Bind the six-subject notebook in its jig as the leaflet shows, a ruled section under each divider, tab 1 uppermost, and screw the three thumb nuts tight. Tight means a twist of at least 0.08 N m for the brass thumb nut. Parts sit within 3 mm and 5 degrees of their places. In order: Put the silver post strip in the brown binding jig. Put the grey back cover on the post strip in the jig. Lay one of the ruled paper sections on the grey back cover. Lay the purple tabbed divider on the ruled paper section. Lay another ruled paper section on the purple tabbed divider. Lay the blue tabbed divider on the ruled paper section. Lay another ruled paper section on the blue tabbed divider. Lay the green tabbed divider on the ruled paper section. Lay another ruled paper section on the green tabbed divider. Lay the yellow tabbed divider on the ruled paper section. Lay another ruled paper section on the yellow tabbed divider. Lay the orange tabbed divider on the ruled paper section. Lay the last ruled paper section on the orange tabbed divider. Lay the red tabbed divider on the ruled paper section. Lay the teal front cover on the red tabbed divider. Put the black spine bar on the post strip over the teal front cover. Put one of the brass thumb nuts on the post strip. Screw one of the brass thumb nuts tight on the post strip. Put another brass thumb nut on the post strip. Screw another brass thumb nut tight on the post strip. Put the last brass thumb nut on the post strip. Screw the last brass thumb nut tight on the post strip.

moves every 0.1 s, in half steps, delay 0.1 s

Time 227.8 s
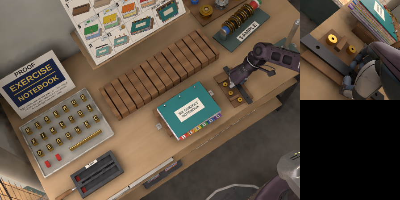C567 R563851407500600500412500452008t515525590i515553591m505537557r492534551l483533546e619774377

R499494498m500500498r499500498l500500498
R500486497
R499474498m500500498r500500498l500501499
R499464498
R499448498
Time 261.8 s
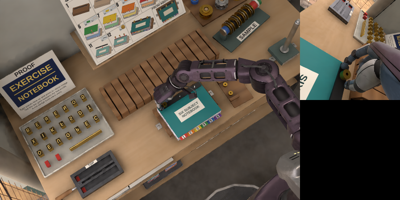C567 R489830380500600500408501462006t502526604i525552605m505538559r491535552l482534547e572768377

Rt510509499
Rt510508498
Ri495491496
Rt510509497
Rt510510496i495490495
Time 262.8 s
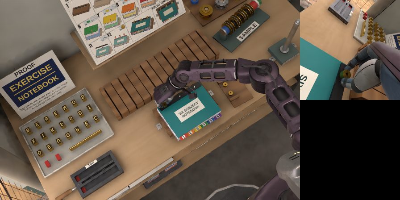C567 R489830380500600500408501461005t512527604i515551605m505538559r491535552l482534547e572768377

Rt502497499i498504500
Rt502496499i499505500
Rt499497500i501504500
Rt494499500i506501500
Rt488502500i510498500
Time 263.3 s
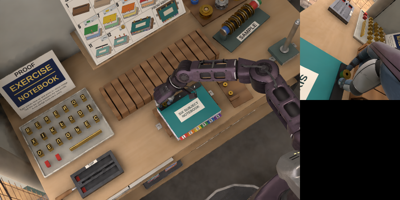C567 R489830380500600500408501462011t515523603i513556605m505538559r491535552l482534547e572768377

Rt488505500i511495500
Rt493506500i506494500
Rt501509500i499491499
Rt508512499i495487497
Rt509513498i494487496
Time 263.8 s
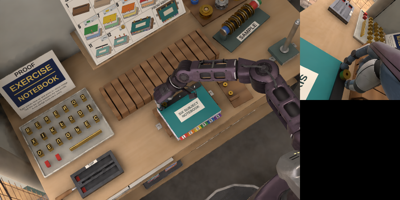C567 R489830381500600500408501462004t502528604i525551605m505538559r491535552l482534547e572768377

Rt510508498i495491496
Ri495491496
Rt510509497
Rt510510496i496490495
Rt510511496
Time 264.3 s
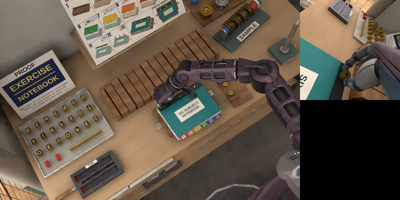C567 R489830380500600500408501462001t506529604i520549605m505538559r491535552l482534547e572768377

Rt510512495i496489495
hold
Rt508514495
Rt507514495i500487496
Rt504499500i498502501
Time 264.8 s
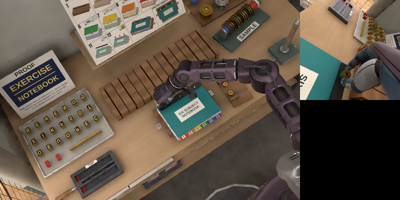C567 R489830381500600500408501461005t512527604i515551605m505538559r491535552l482534547e572768377

Rt503496500i498505500
Rt501496500
Rt496497500i504503500
Rt490501500i509500500
Rt488504500i512496500
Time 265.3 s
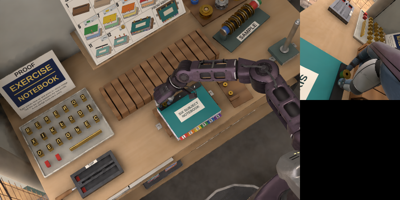C567 R489830380500600500408501462011t514523604i513556605m505538559r491535552l482534547e572768377

Rt491506499i509494499
Rt498508499i502492499
Rt505511498i496489497
Rt509513498i493487496
Rt511509499i495490497
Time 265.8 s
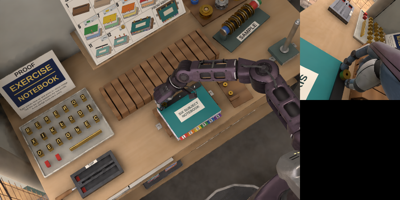C567 R489830381500600500408501462000t504530603i524548605m505538559r491535552l482534547e572768377

hold
Rt510509497i496491496
Ri495490495
Rt510510496
Rt510512495i496489495
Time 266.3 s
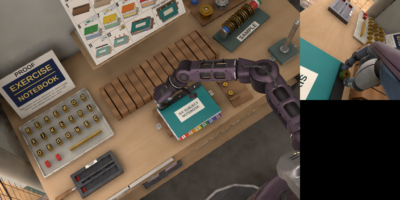C567 R489830381500600500408501462002t507529604i520549605m505538559r491535552l482534547e572768377

Rt510513495
Ri497488496
Rt508514495
Rt505500500i498501500
Rt503496500i499504500
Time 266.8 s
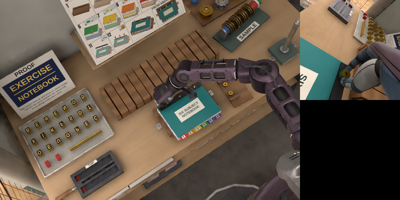C567 R489830381500600500408501462005t512527604i514551605m505538559r491535552l482534547e572768377

Rt502496500i500505500
Rt499497500i502503500
Rt492499500i507501500
Rt488503500i511497500
Rt488505500i511495500
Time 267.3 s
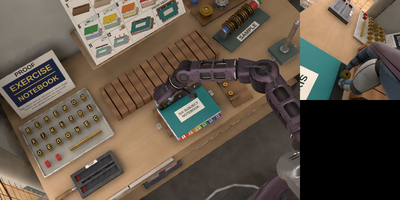C567 R489830380500600500408501462011t514523604i514556605m505538559r491535552l482534547e572768377

Rt495507499i505494499
Rt503510499i498490498
Rt509513497i494487496
Rt511509499i494489497
hold
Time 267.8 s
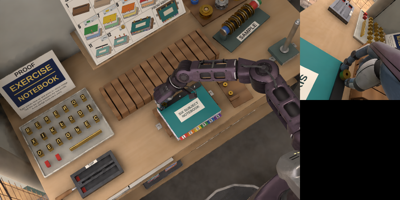C567 R489830381500600500408501462000t504531604i523548605m505538559r491535552l482534547e572768377

Rt510508498
Rt509510497i495490496
Rt509511496i495489495
Rt509512496
Rt509513495i497488495
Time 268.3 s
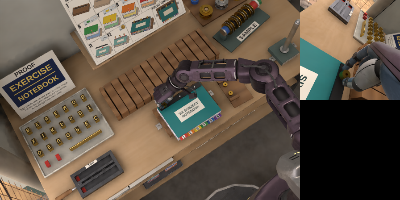C567 R489830381500600500408501461003t508528605i520550606m505538559r491535552l482534547e572768377

hold
hold
Rt502500499i498501500
Rt502498499i499503500
Rt502496500i499505500
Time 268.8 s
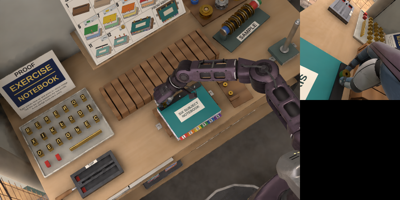C567 R489830381500600500408501462005t514527604i514551605m505538559r491535552l482534547e572768377

Rt500497500
Rt494498500i504502500
Rt489501500i510499500
Rt488504500i512496500
Rt492506499i508494499
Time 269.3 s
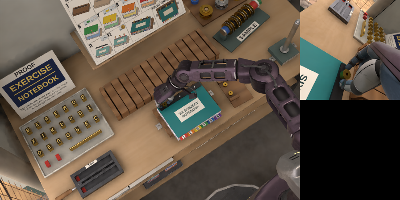C567 R489830381500600500408501462011t510523604i517556606m505538559r491535552l482534547e572768377

Rt500509499i501491498
Rt506512498i495488497
Rt509513498i493487496
Rt510508499i495491497
Rt510508498
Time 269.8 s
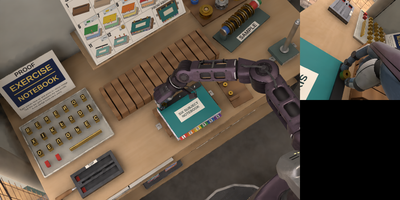C567 R489830380500600500408501462000t504531604i522548605m505538559r491535552l482534547e572768377

Ri496491496
Rt510510497
Rt510511496i495490495
Rt510512495
hold
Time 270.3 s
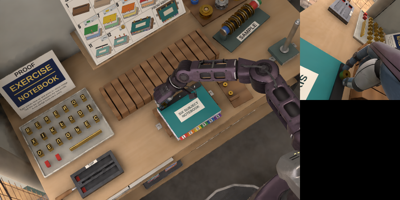C567 R489830380500600500408501461003t508528604i518550605m505538559r491535552l482534547e572768377

Rt508514495i499487496
hold
Rt503499499i498502500
Rt502496500i498505500
Rt501496500
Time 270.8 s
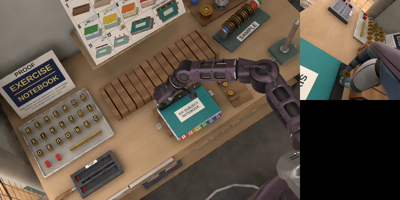C567 R489830381500600500408501462005t514527604i513552606m505538559r491535552l482534547e572768377

Rt497497500i503503500
Rt491500500i508500500
Rt487503500i511497500
Rt489505500i510495500
Rt497507499i504493499
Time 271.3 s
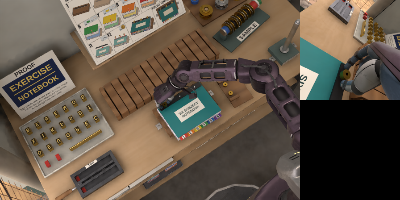C567 R489830380500600500408501462010t507524604i520555606m505538559r491535552l482534547e572768377

Rt504511499i497489498
Rt509513498i493487496
Rt511509499
Rt510508498i496491496
Rt510509497i497491496
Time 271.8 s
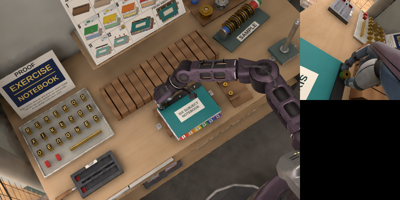C567 R489830380500600500408501462000t505530604i521548605m505538559r491535552l482534547e572768377

Rt510510497i496490496
R500500497t510510496
Rt510511495i496489495
Ri497488495
Rt509513495i497488495
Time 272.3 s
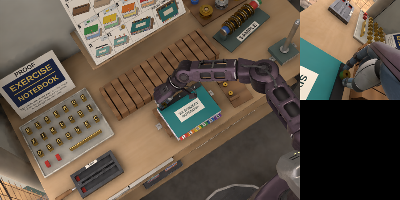C567 R489830380500600500408501461003t509528604i518550606m505538559r491535552l482534547e572768377

hold
Rt504500500i498501500
Rt502498500i499504500
Rt502496500i500505500
Rt499497500i501504500
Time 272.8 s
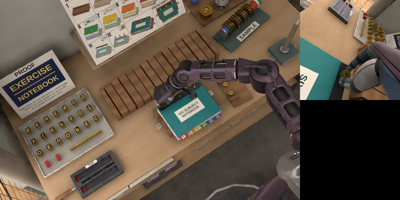C567 R489830381500600500408501462007t515525604i513553605m505538559r491535552l482534547e572768377

Rt493498500i506502500
Rt488502500i510498500
Rt488505500i511495500
Rt493507499i506494499
Rt501510499i499491499
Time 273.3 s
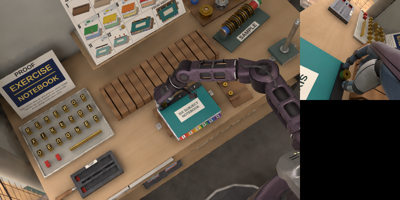C567 R489830381500600500408501462009t505524604i522554605m505538559r491535552l482534547e572768377

Rt508512498i495487497
Rt510512497i494487496
Rt510508498i495490496
Rt510508498
hold
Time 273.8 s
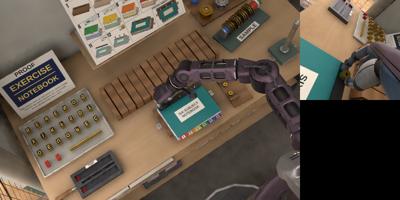C567 R489830381500600500408501462000t505531604i522548605m505538559r491535552l482534547e572768377

Rt510510497i496490496
Rt510511496i495489495
Rt511512495
Ri497488495
Rt509514495
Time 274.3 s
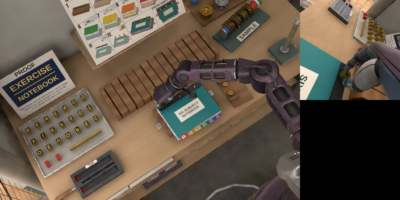C567 R489830380500600500408501461003t508528604i517550605m505538559r491535552l482534547e572768377

hold
Rt503498500i499502500
Rt502495500i499505500
Rt501496500i499505500
Rt496498500i503503500
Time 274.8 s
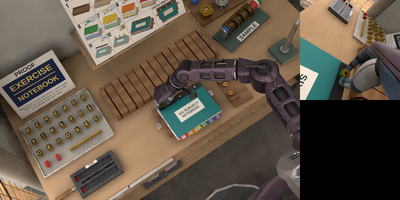C567 R489830381500600500408501462008t514525604i513553605m505538559r491535552l482534547e572768377

Rt490501500i508500500
Rt487504500i511496500
Rt491506500i509494500
Rt498508499i503492499
Rt506511498i497489497
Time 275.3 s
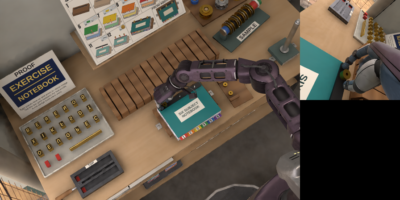C567 R489830381500600500408501462007t503526604i524553605m505538559r491535552l482534547e572768377

Rt510513497i494487496
Rt511508499i495490497
Rt510508498i495490496
Rt510508498i495490496
Rt510510496i495490495
